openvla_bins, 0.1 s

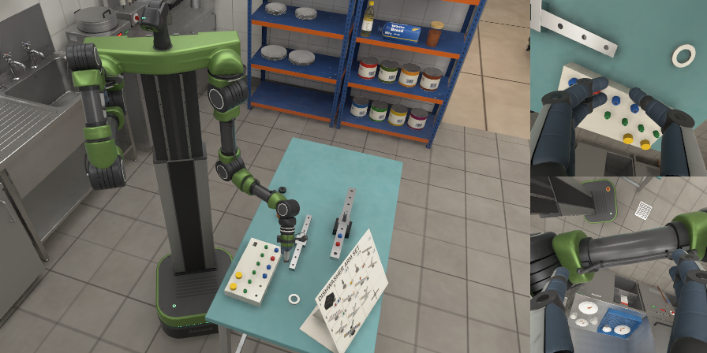R -528 -217 1384, -3 73 68, 17 67 -72, 126, tips 0 -75 146, 12 74 147, -12 74 147. L 87 340 1811, -2 72 69, 1 70 -72, 27, tips 0 22 145, 12 -21 146, -12 -22 146. Base. Camera 2451, 3 -74 -68

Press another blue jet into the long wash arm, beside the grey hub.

128 128 128 128 128 128 255 128 128 128 128 128 128 128 128 128 113 138 126 127 128 127 54 128 128 128 128 128 128 128 128 128 128 128 128
